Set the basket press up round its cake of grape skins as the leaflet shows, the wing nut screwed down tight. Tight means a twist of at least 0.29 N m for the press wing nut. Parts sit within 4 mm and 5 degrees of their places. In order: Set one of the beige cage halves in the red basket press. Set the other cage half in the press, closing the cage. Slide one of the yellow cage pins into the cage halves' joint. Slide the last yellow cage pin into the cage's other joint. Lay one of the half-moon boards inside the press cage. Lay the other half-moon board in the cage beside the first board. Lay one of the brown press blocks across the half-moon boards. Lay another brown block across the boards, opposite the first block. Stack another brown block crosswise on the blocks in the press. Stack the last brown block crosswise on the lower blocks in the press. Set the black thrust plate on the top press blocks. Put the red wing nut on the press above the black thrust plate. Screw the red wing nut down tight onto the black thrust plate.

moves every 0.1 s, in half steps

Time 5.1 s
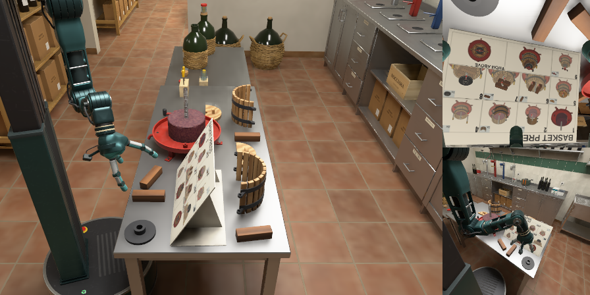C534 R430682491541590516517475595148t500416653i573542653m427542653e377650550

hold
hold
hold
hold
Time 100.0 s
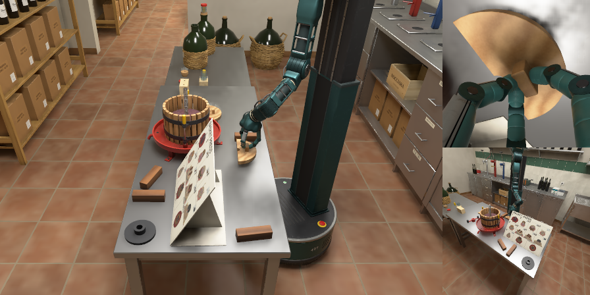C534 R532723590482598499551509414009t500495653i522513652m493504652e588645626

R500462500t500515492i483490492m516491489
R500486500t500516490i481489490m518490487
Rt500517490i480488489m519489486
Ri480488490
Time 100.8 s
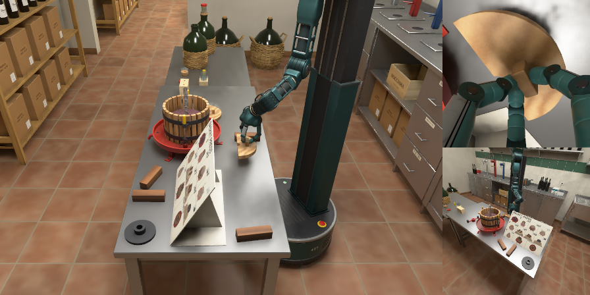C534 R531715590482598499551509414008t500495652i521512652m494504652e589645627

R445410519503504497500
R439400527
R440392529503502497500
R444388528504502499500
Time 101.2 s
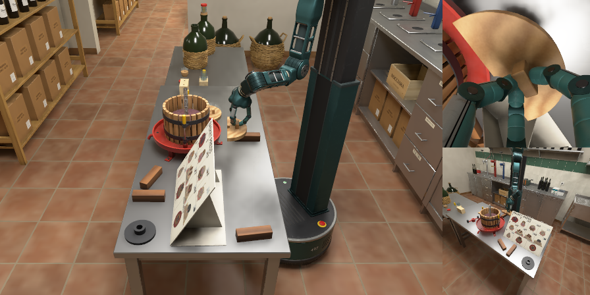C534 R518694595484599501549509413008t500495652i521512652m494504652e585645624

R447388528503502500500
R446392529502502499500
R434404534
R417420541499500498500
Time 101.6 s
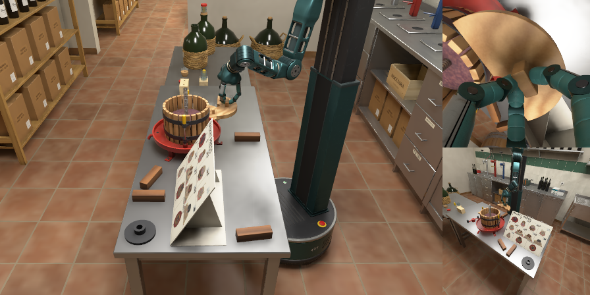C534 R508674601485599502548509413008t500495652i521512652m494504652e574643619

R401450547
R392478550499498498500
R402502546497496500500
R421514537
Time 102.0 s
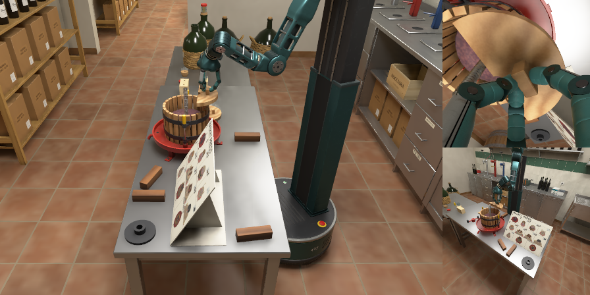C534 R484665612486599500550507413008t500495652i521512652m494504652e557637618

R456512520498498501500
R486504505
hold
hold
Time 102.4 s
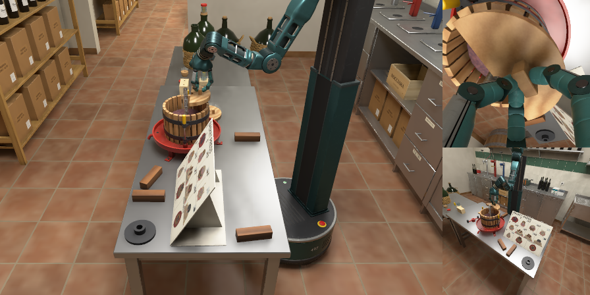C534 R478667615486599499550506414008t500495652i521512652m494504652e554636619

R502500499501500502500
hold
R494508500
R484518500
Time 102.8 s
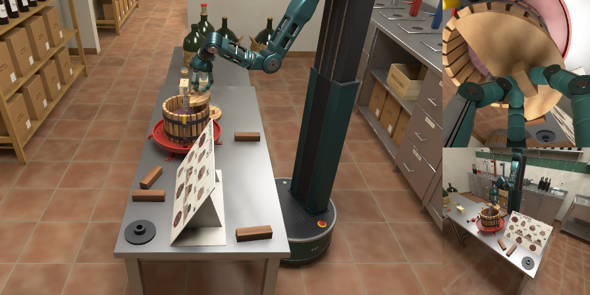C534 R478668615486599500550507414008t500495652i521512652m494504652e554636619

R479526500
R477528499499500498500
R482526500
R490524501
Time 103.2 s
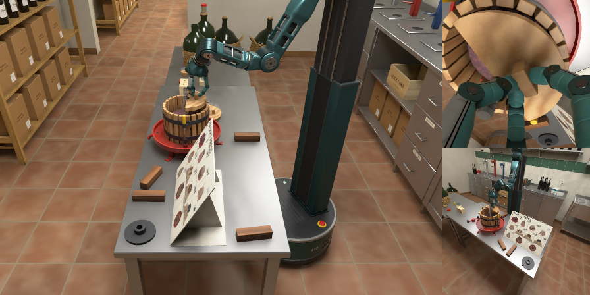C534 R473674615487599499550506414008t500495652i521512652m494504652e551634619

R497528500
R500532500
R500536500
R501544502
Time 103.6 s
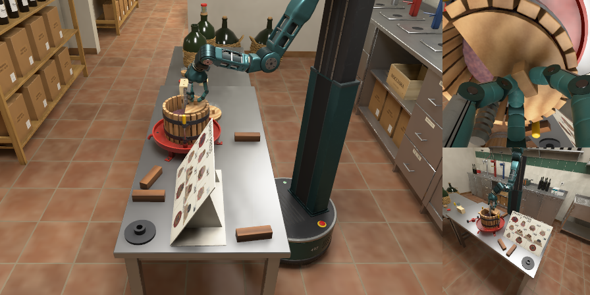C534 R473680615487599499550506414008t500495652i521512652m494504652e552635619

R501548502
R500544500
R500534500
R502524499
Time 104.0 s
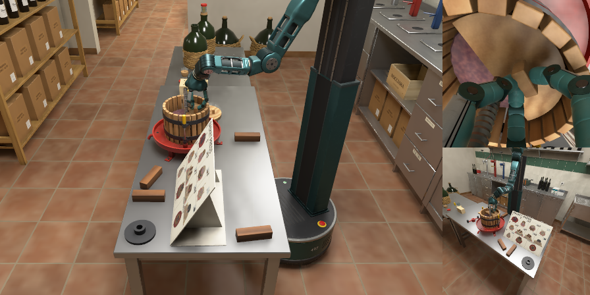C534 R473690615487599499550506414008t500495652i521512652m494504652e553635619

R502514499
R500506500
hold
hold
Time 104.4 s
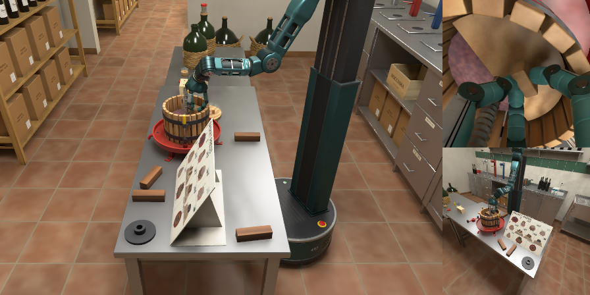C534 R473692615486599499550506414008t500495652i521512652m494504652e553635619

R503504500t500509496i490494496m510494494
R503504500502500496500t500501500i499500500m501500500
R506504500t500499500i501500500m499500500
Rt500499499i501501499m499501499
